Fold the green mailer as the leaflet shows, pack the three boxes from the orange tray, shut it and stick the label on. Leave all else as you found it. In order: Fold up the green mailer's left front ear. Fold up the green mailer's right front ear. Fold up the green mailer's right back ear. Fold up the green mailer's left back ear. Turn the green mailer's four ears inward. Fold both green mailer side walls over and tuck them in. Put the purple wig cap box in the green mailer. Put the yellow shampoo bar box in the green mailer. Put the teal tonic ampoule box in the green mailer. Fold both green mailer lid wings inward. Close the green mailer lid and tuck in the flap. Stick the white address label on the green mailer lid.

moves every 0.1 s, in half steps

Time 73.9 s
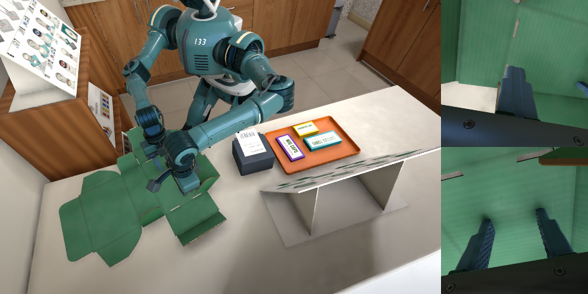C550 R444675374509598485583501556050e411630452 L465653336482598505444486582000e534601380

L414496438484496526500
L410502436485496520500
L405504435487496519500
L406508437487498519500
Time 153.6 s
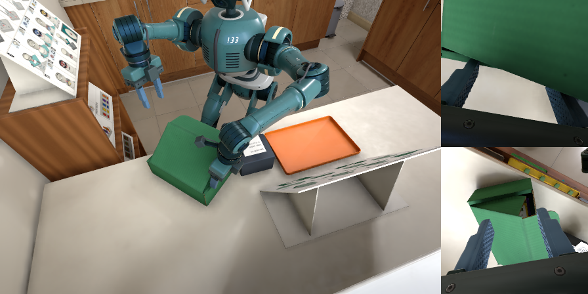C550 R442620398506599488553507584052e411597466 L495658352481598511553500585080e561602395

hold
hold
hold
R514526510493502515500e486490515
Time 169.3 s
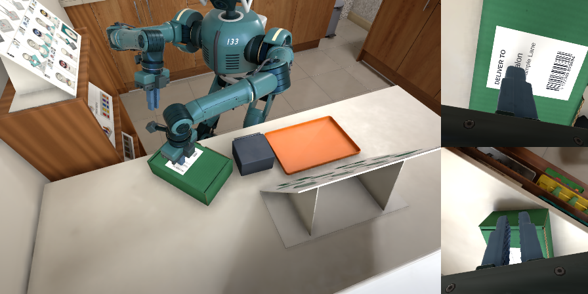C550 R436634407482594471548534580012e397605475 L464654364485599509552500585000e536599398

L518524529
L508530511
L502520503
L501502502
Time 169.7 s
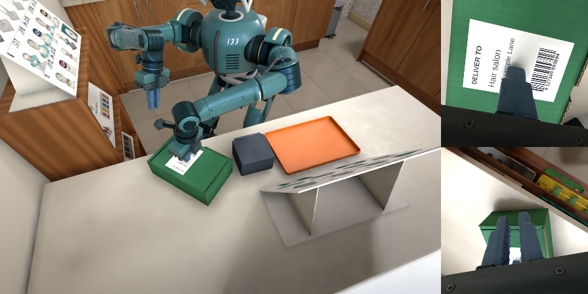C550 R436634407482594471548534580012e397605476 L466658368485598508552501586000e541598397

L502486503
L510476517
L523480540
L527502545
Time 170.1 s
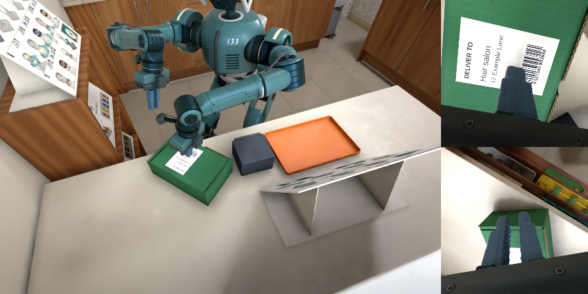C550 R436634407482594471548534580012e397605476 L468655372485599509552500585000e545596397

L519524531e527494500
L508530511
L502520503
hold
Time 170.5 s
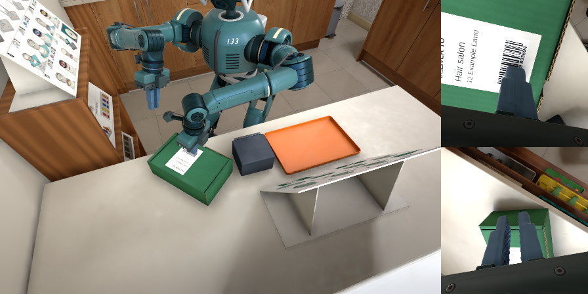C550 R436634407482594471548534580012e397605476 L471658376485598508552501586000e549595397

hold
L500512500
L500514500
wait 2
R499500498500500500540 L510472503502510499540
R499500498500500500540 L520434503499526498540
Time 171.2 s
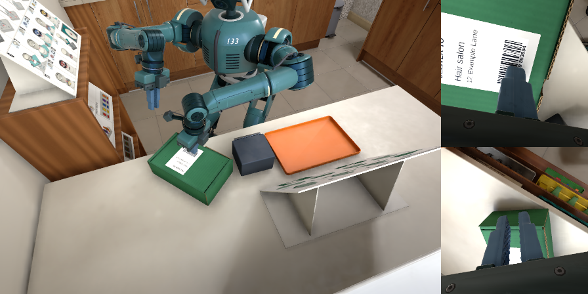C550 R436634407482594471548534581015e397605476 L472657377486599509554500584000e549595398

R500498500500500500540 L531426505494544502540
R501498502500500500536 L541450510493558500540
L546468509493564500540e535490507
L546474509493564500533
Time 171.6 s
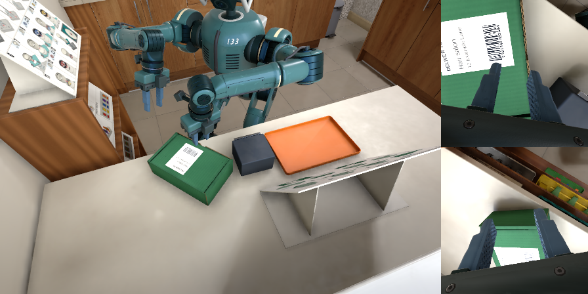C550 R436634407482594471548534581051e397605476 L480644378488599509582504557036e556592399

L546476509492564499500
L546478509490566500500
L546476509491566501500
L546476509493564500500
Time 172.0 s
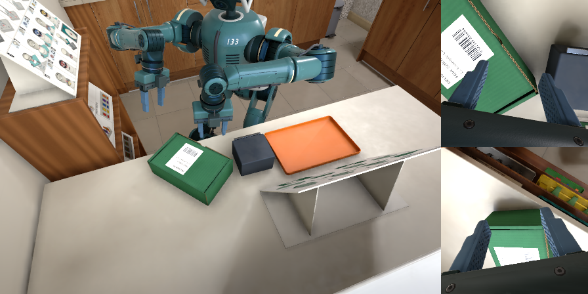C550 R436634407482594471548534580060e397605476 L490639380492599507599507511060e565592400

L545478508493564500500e536498509
L545478508493566500500
L546476509492564499500
L542478507492560499500
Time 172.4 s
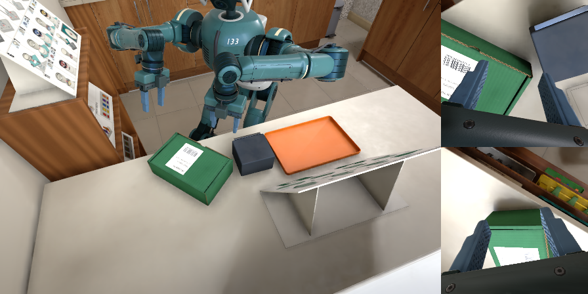C550 R436634407482594471548534580060e397605476 L499634382495600504593506464060e573593402

L525488504496538501500
L508496501
L500500500500502500500
hold
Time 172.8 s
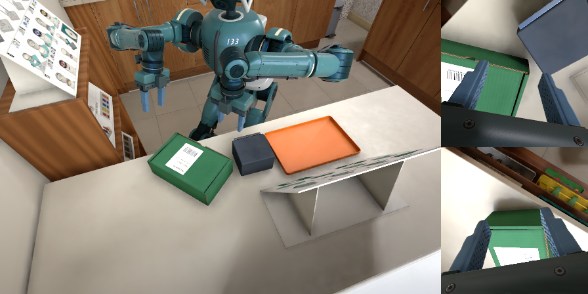C550 R436634407482594471549534580060e397605476 L503632382495600503585506448060e575594402

hold
hold
hold
R500500503
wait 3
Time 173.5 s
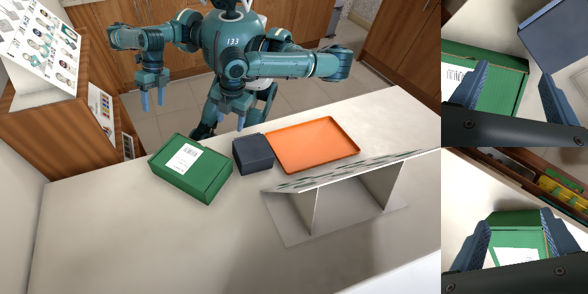C550 R436634407482594471548534581060e397605476 L503632382495600503586506448060e575594402

hold
hold
hold
hold
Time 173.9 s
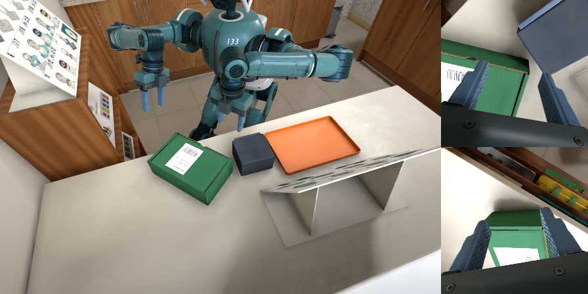C550 R436634407482594471548534580060e397605476 L503632382495600503586506448060e575594402

hold
hold
hold
hold
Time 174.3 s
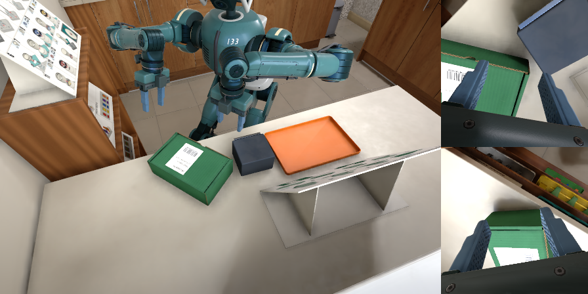C550 R436634407482594471548534580060e397605476 L503632382495600503586506448060e575594402

done
